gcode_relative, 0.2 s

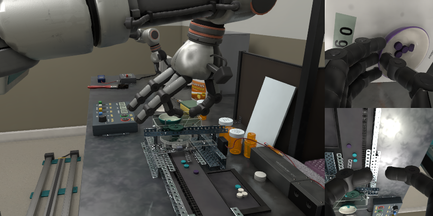R 519 -451 196, -15 14 -98, -97 -19 13, 14, tips 0 -16 129, 23 102 129, 0 15 131, -23 102 129. L 726 593 56, 33 -4 -94, 94 -8 33, 0, tips 0 10 145, 23 -1 144, 0 -6 146, -23 -1 145. Camera 366 -923 381, 21 92 -32, 98 -22 0

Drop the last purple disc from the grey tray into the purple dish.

T1 G91 G1 X-0.1 Y0.0 Z0.0 A0.0 B0.0 C0.0 S13.9
T2 G91 G1 X0.3 Y-0.2 Z-4.4 A-0.3 B0.3 C0.0 S0.0
